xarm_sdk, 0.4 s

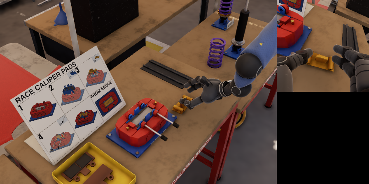R 758 -144 85, 81 9 -58, 27 -94 23, 50, tips 0 -37 177, 15 35 178, -15 35 178. Base. Camera 220 689 1000, 52 -52 -68, -72 -69 -2
arm.set_servo_cartesian([757.5, -143.6, 84.6, 158.6, -51.2, 33.0])
arm.set_gripper_position(277)
arm.move_thumb(0.0, -36.8, 176.7)
arm.move_index(15.2, 35.3, 178.0)
arm.move_middle(-15.2, 35.2, 178.2)
base.move(0.0, 0.0, 0.0)

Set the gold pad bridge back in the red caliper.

arm.set_servo_cartesian([767.4, -146.6, 59.0, 158.7, -51.2, 33.9])
arm.set_gripper_position(278)
arm.move_thumb(0.0, -36.3, 176.8)
arm.move_index(15.2, 35.4, 178.4)
arm.move_middle(-15.2, 35.5, 178.3)
base.move(0.0, -0.1, 0.0)
